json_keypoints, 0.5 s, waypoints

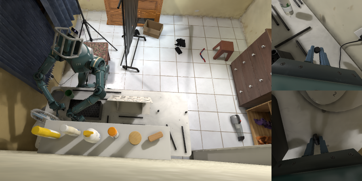R 509 -23 16, -10 -9 -99, 67 -75 0, 18. L 602 339 158, 27 58 -77, 89 -46 -3, 18. Base. Camera 642 827 1582, -37 -13 -92, -38 92 2
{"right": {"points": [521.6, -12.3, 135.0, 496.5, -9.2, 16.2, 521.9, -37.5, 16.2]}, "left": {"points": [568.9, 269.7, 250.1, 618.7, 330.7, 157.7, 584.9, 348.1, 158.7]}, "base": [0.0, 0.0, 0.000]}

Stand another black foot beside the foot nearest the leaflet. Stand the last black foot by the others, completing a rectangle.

{"right": {"points": [416.3, -9.1, 268.0, 446.7, -15.1, 151.7, 456.7, -31.6, 156.9]}, "left": {"points": [497.8, 246.9, 324.4, 562.6, 285.8, 230.6, 551.1, 302.2, 231.6]}, "base": [0.1, 0.0, 0.000]}
